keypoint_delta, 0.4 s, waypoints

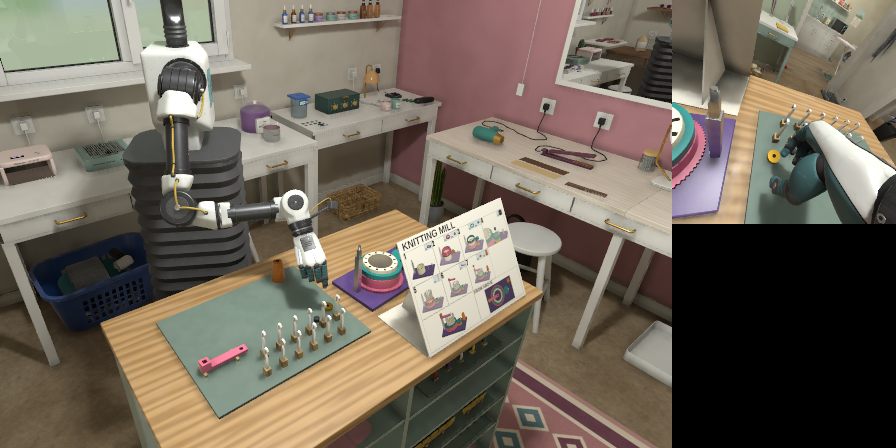R -21 787 1039, 19 98 5, 29 0 -96, 19, tips 15 23 124, 15 70 125, 6 43 74, -10 40 66, -21 39 60. Base. Camera 1672, 1 51 86, 100 -2 0

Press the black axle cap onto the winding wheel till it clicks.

R494506484523498475489498482t500500500i500500500m500500500r500501500l500501500 B500500500
